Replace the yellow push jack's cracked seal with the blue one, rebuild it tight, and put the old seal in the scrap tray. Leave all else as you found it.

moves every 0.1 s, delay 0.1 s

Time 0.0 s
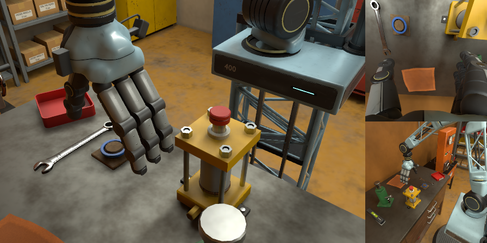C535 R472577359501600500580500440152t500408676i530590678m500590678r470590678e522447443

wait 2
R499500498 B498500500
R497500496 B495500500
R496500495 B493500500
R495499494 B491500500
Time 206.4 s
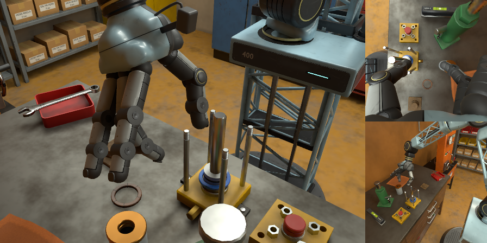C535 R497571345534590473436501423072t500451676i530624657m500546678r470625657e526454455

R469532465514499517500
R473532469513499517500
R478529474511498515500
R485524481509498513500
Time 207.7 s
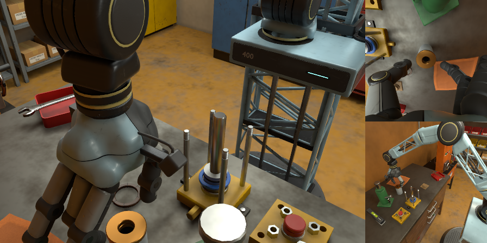C535 R481590327501600500439501421072t500451676i530624657m500546678r470625657e527472421

R500507500
R500514500
R500521500
R500521500
R500518500
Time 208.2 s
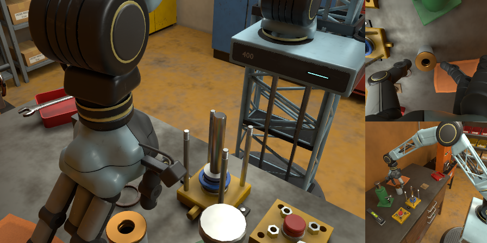C535 R481595327501600500439501421072t500451676i530624657m500546678r470625657e526473420

R500513500
R500508500
R500504500
R500502500
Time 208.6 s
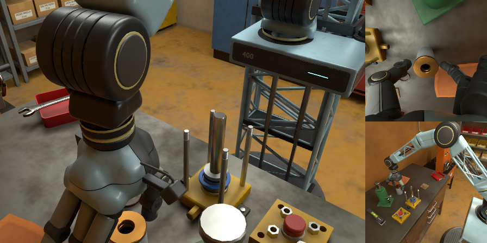C535 R480601327501600500439501421072t500451676i530624657m500546678r470625657e525475418

hold
Rt500502500m500498500
Rt500505500m500495500
hold
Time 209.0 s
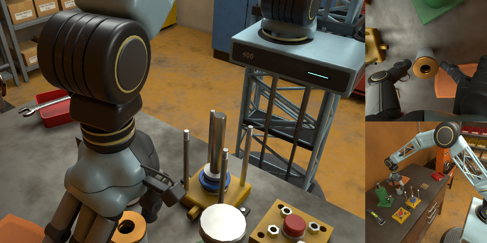C535 R480601327501600500439501421071t500452676i530624657m500546678r470625657e525476418

Rt500505500m500495500
Rt500505500m500495500
Rt500505500m500495500
Rt500505500m500495500
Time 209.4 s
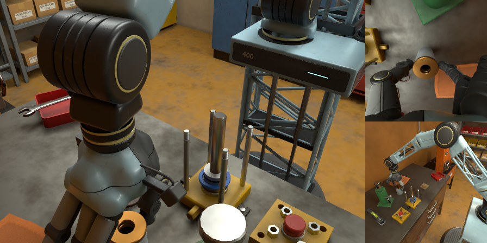C535 R480601327501600500439501421059t500457676i530624657m500540678r470625657e525476418

Rt500505500m500495500
Rt500499500m500495500
Rt500501500m500499500
Rt500509498i500497502m500487497r500497503
Rt500519496i500494505m500474492r500494506
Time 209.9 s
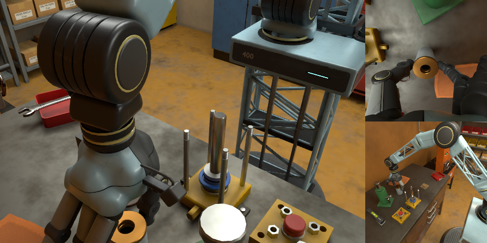C535 R480601327501600500439501421054t500459676i530624657m500536678r470625657e525476418

Rt500525493i500493506m500466487r500493506
Ri500492506r500492506
Rt500525493i500492506m500465487r500492506
Ri500492506r500492506
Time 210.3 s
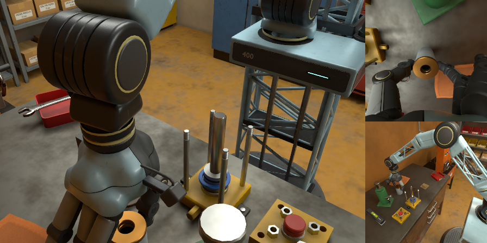C535 R481601327501600500439501421049t500461675i530615665m500534677r470616664e525476418

R500499500i500492505r500492505
R500497500i500492505r500492505
R500495500i500492505r500492505
R500493500i500492505r500492505
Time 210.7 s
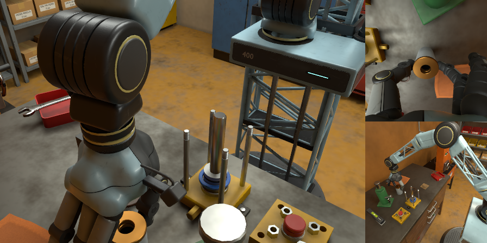C535 R481601327501600500439501421049t500461675i530606671m500534678r470606671e525476418

R500491500
R500488500
R500487500
R500485501
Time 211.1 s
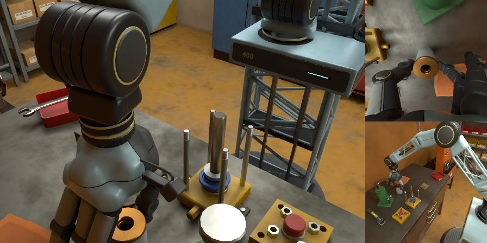C535 R480599327501600500439501421049t500462675i530599675m500534678r470600675e525475419

R500487501
R500491501
hold
hold
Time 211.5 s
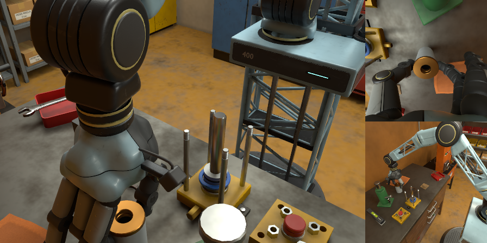C535 R480595327501600500439501421049t500462675i530599675m500534678r470600675e526473420

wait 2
R504490504
R508482508
R514471514
R519464519
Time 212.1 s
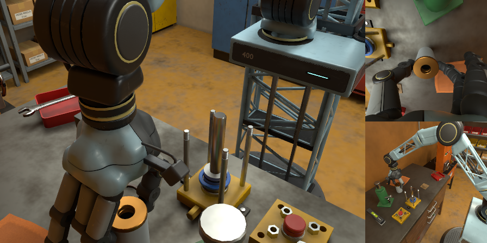C535 R482593329501600500439501421049t500462675i530599675m500534678r470600675e527471422

R523457523
R525454525
R526453526
R526454526
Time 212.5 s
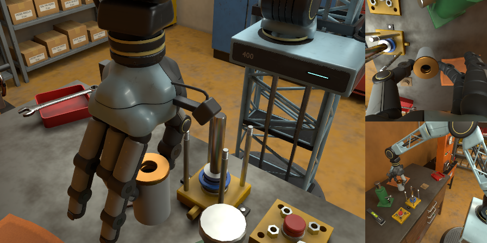C535 R490578337501600499439500421049t500462675i530599675m500534678r470600675e536460433

R527454527
R527455528
R528457529
R529459529
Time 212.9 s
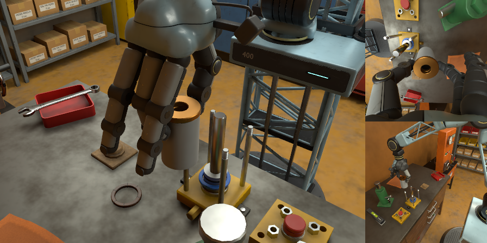C535 R501560348501600499439500421049t500462675i530599675m500534678r470599675e546450447

R528468528
R525479525
R518493518
R511502511
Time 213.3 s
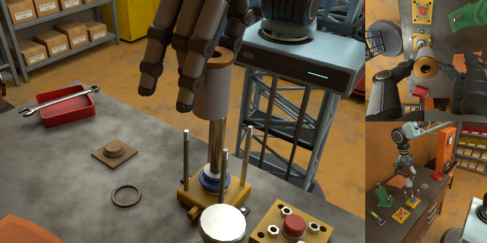C535 R512548360501600499439500421049t500462675i530599675m500534678r470599675e557443461

R505505506
R502502503
R501499501
hold
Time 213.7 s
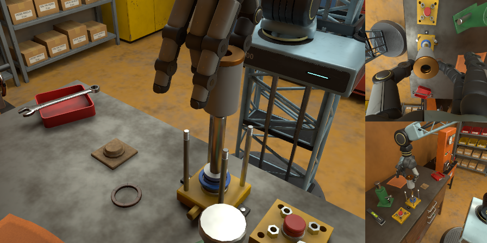C535 R515550363501600500439501421049t500462675i530599675m500534678r470599675e559442463

hold
hold
hold
hold
R500502501
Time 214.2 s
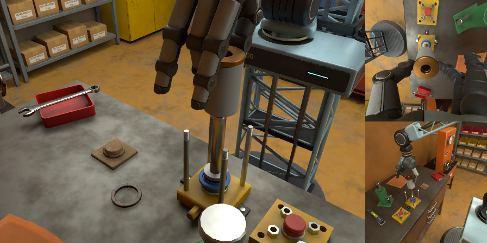C535 R516550363501600500439501421049t500462675i530599675m500534678r470599675e558442463

R500508501499500500500
R500516501
R500521501499500501500
R500526501
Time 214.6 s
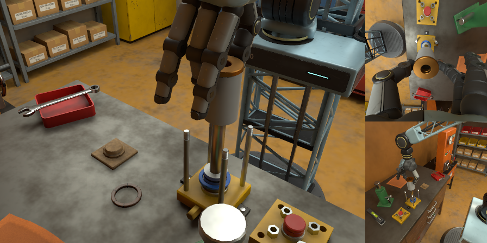C535 R515555363501600499439500421049t500462675i530599675m500534678r470599675e558443462

R500529501
R500530500
R500528500
R500520500
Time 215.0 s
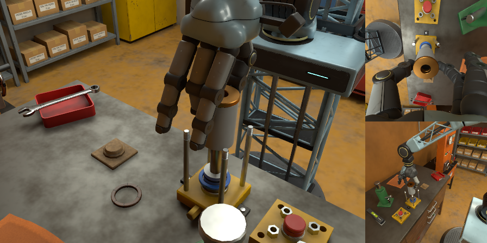C535 R515568363500600499439499421049t500462675i530599675m500534678r470599675e555444459

R500512501
R500507501
R501506501
R500507500
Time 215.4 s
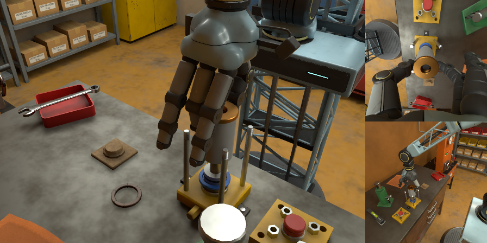C535 R515574363500600499439499421049t500462675i530599675m500534678r470599675e554445456

R500508500
R500510501
R500511501
R500510500
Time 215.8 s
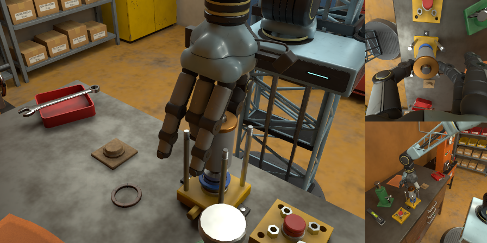C535 R515579363500600499439499421049t500462675i530599675m500534678r470599675e552446454

R500508500
R500506501
R500505501
R501504500
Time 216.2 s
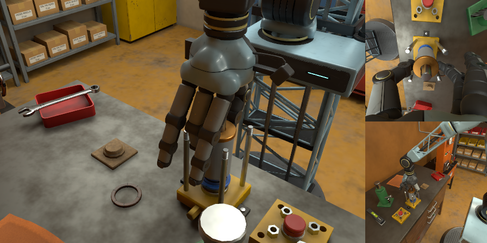C535 R515584363500600499439499421049t500462675i530599675m500534678r470599675e551447451

R501506500
R501508500
R500504500
R500499501
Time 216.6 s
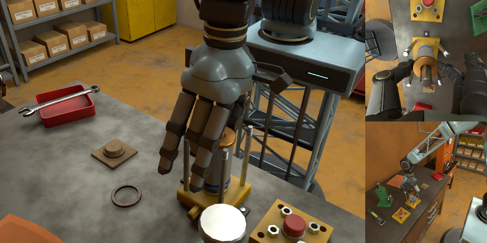C535 R515587363500600499439499421049t500462675i530599675m500534678r470599675e550448450

R500498501
hold
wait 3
R500499500t500532489i500501499m500453479r500500499
R500500500t500534488m500451477
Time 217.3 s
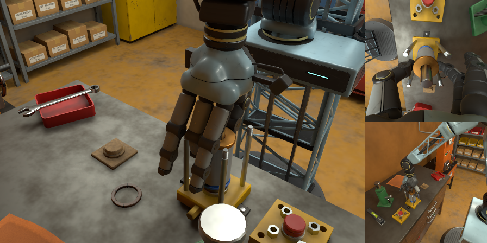C535 R515587363500600499439499421049t500462675i530599675m500534678r470599675e550448450

R499501501i500500499m500450477r500499500
R499501501t500534488i500498501r500496502
R500501500i500496501
R501501499
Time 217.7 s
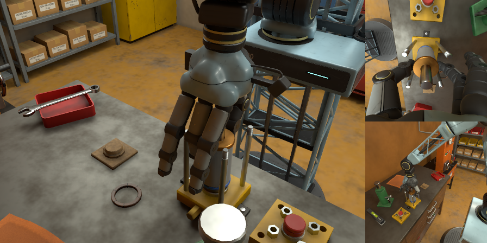C535 R515588363500600499439499421049t500462675i530599675m500534678r470598675e550448449

R501502499
R502503500
R501504501
R500505502
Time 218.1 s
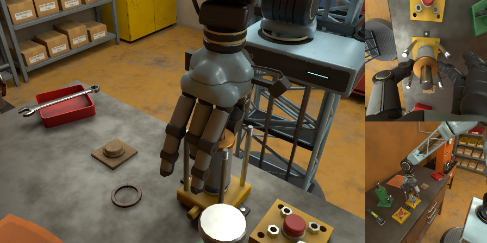C535 R515588363500600499439499421049t500463675i530595676m500534677r470595676e550448449

R499505501
R499505500
hold
R500505500
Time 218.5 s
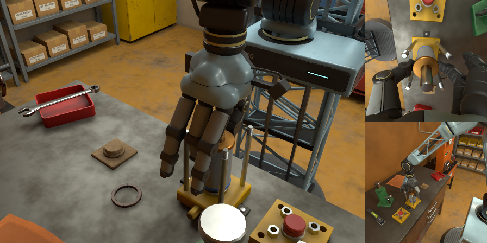C535 R515589363500600499439499421049t500463675i530595676m500534678r470595676e549448449

hold
hold
hold
R500504500
R500505500
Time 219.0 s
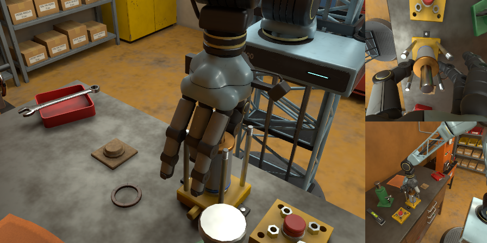C535 R515590363500600499439499421049t500463675i530595676m500534678r470595676e549449448

R500507500
R500507500
R500507500
R500506501
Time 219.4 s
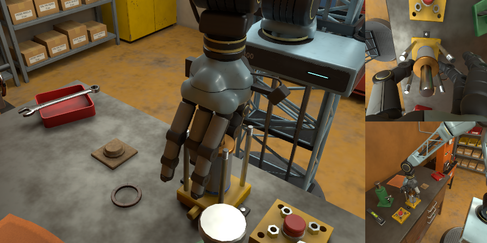C535 R515591363500600499439499421049t500463675i530595676m500534677r470595676e549449448

R500508501
R499509501
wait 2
R499504501
R499503501t500525492m500460485
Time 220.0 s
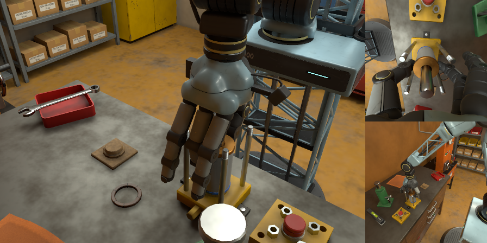C535 R516591363500600499439499421048t500463675i530595676m500535677r470595676e549449447

R499501501t500509498m500485497
Rt500499500m500500501
R499501501
R500499501m500500499
R500493501t500499500m500500499
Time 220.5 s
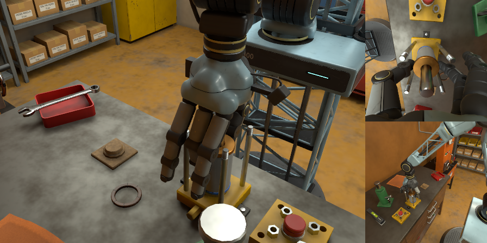C535 R515591363500600499439499421053t500461675i530595676m500537679r470595676e549449448

R500485501t500497500i500502499m500502499r500502499
R500473500t500493500i500511495m500507500r500511494
R500466500t500488501i500516491m500511500r500517491
R500464500t500491501i500516490m500508500r500522486
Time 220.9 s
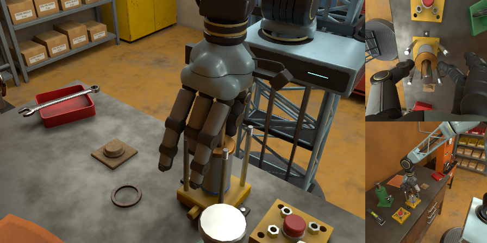C535 R515583363500600499439499421062t500457675i530601673m500542678r470601673e551447451

R500468501t500496501i500515490m500503500
R500475500i500511493r500509493
R500484500i500508494r500507494
R500492500i500506495
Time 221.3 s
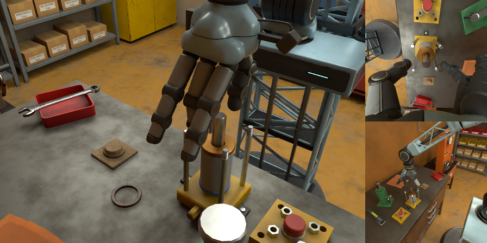C535 R516571363500600498439499421073t500451676i530620661m500547678r470620661e554445457

hold
R500500500r500502498
hold
hold
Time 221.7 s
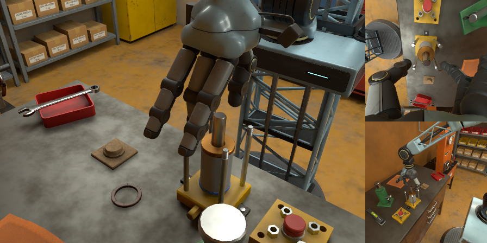C535 R515570363500600499439499421073t500451676i530624658m500547678r470624658e555444457

Rt500494502i500496504m500506502r500496504
Rt500479504i500485511m500516503r500485511
Rt500466502i500474517m500532502r500474517
Rt500464498i500474515m500532499r500476515
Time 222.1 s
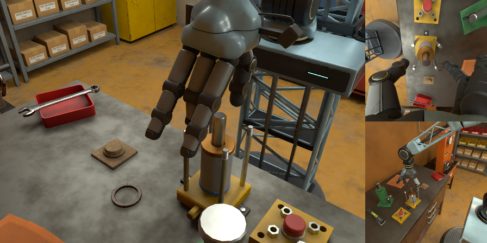C535 R515570363500600499439499421096t500439679i530615665m500558681r470615665e555444457

Ri500481510r500485508
Rt500487497m500514497r500490504
Rt500493498
Rt500497499i500498501
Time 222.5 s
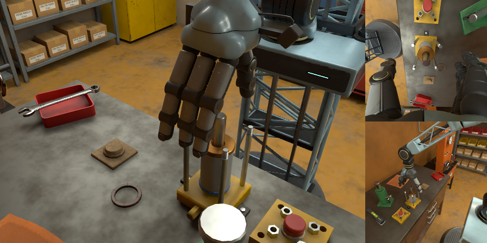C535 R515570363500600499439499421152t500409677i530592678m500587679r470594677e555444457

R501501499t500500499i500497501m500499500r500496501
R505506496t500505500i500494500m500494500r500494500
R511514491t500508500i500491500m500491500r500491500
R519523485t500510500i500490500m500490500r500490500
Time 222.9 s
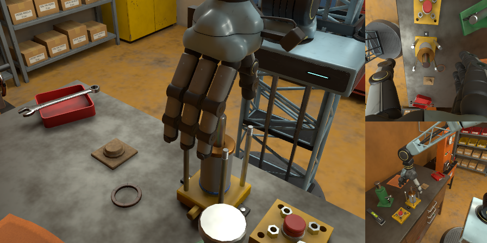C535 R517572362500600499439499421151t500411676i530586679m500585679r470586678e555445456

R526531480500500499500t500510500i500490500m500490500r500490500
R531537476t500509500i500490500m500490500r500490500
R533540474t500507499i500491499m500497499r500496499
R535541473500500500500t500506499i500497499m500497499r500496499
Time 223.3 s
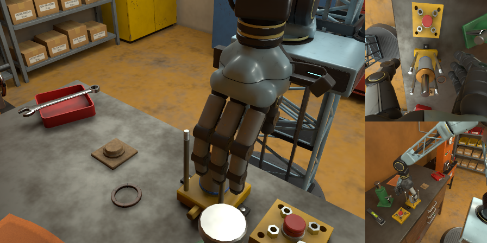C535 R528585354501600499439500421127t500423677i530573679m500572679r470573678e553448447

R534540473t500502500i500501500m500501500r500500499
R531537475500500500500t500505502i500496501m500493501r500493501
R527532479t500498500i500498500m500498500r500497501
R520523485t500501500m500498500
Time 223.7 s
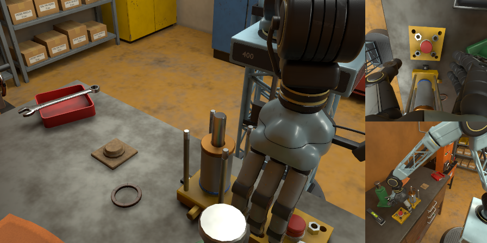C535 R541601343501600500438501421119t500427677i530570679m500569679r470569678e553455432

R514515490t500505500i500498500m500498500r500497500
R507508495t500518501i500492501m500491501r500491501
R503504497500500499500t500501499i500501500m500501500r500501500
Rt500497499
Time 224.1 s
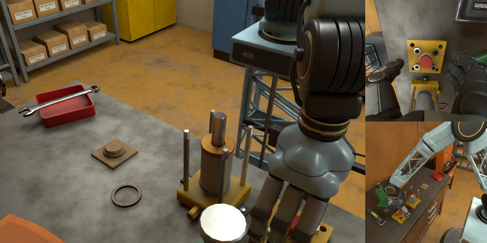C535 R546607339501600500438501421106t500435677i530565679m500564679r470564679e554459425

Rm500505499
R501500501
hold
R500500500
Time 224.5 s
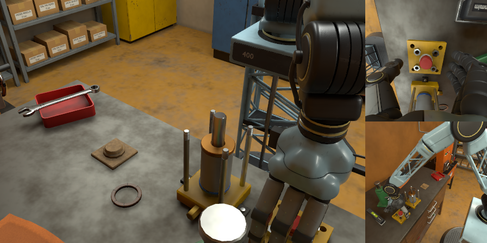C535 R546607339501600500438501421116t500429676i530569678m500569678r470569679e554460424

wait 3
R500505500
R500511500
R500515500
R500514500
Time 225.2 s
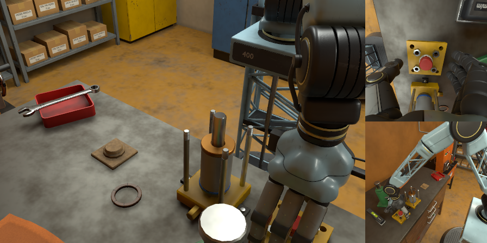C535 R546609339501600500439501421117t500429676i530569678m500569678r470569678e553461423

R500511501
R500510501
R500507500
R500504500
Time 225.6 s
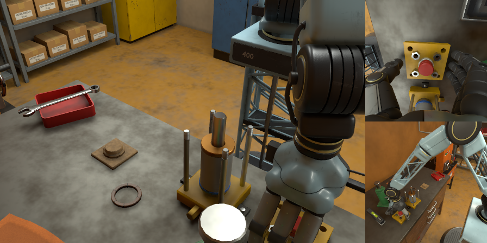C535 R546614339501600500438501421117t500429676i530569678m500569678r470569678e553463420

R500501500
hold
Rt500503500i500499500m500498500r500499500
R500500500t500506500i500496500m500495500r500496500
Rm500495500
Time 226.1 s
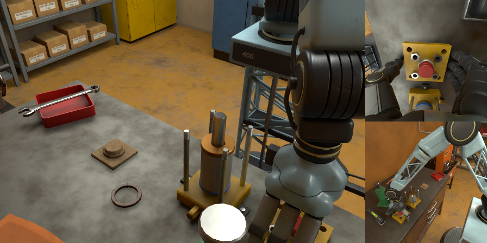C535 R546615339501600500438501421115t500430676i530569678m500568678r470568678e553463420

Rt500503500i500495500m500495500r500496500
Ri500495500m500495500r500496500
Rt500501500i500495500m500495500r500496500
Rt500502500i500495500m500495500r500496500
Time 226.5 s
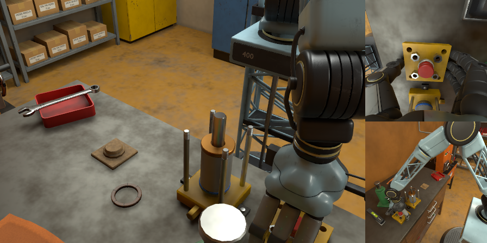C535 R546615339501600500438501421105t500434676i530563678m500562678r470563678e553463420

Rt500503500i500495500m500494500r500496500
Rt500504500i500499500m500499500r500496500
Rt500499500i500501500r500496500
Rt500500499i500499500m500499500r500501500
Rt500514500i500492500m500491500r500494500
Rt500529498i500484500m500484500r500486500
Rt500540495i500479499m500478499r500479499
Ri500479499
Rt500540495i500477499m500476499r500478499
hold
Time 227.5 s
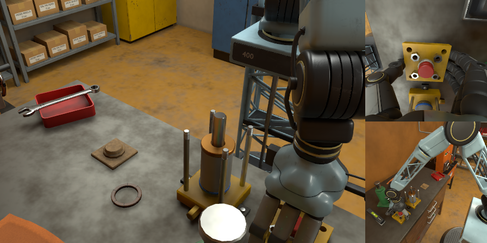C535 R546615339501600500438501421098t500438676i530559678m500559678r470559678e553463420

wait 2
R500497500
R500493500
R500490500
R500488500
R500488500
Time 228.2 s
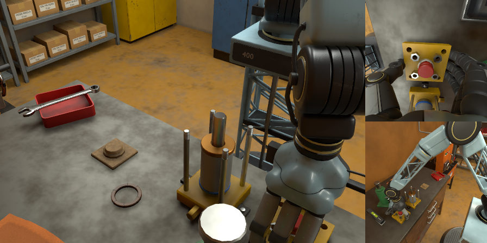C535 R546613339501600500438501421098t500438676i530559678m500559678r470558678e553463421

R499487500
hold
R500494501
hold
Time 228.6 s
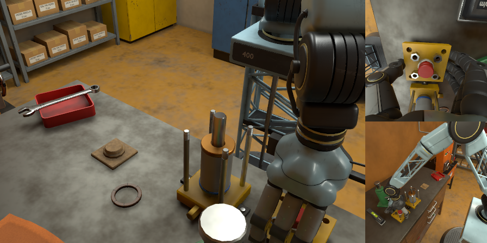C535 R546610339501600500438501421098t500438676i530559678m500559678r470558678e553461423

hold
hold
hold
R500490500
R500479500
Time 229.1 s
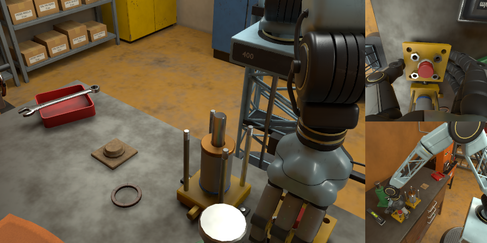C535 R546610339501600500438501421098t500438676i530559678m500559678r470558678e553461423

R500465500
R500456501
R499447500
R498443502
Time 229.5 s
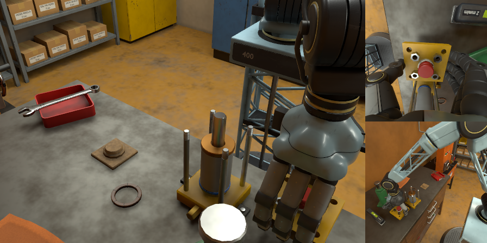C535 R546596339501600500439501421098t500438676i530559678m500558678r470558678e555457429

R492444507
R483449514
R472458521
R464466527
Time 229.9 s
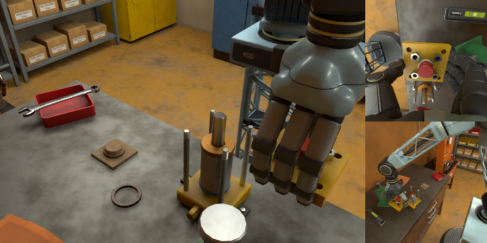C535 R542575343501600500439501421098t500438676i530559678m500558678r470558678e558450441

R460474531
R458478533
R456483534
R457486534
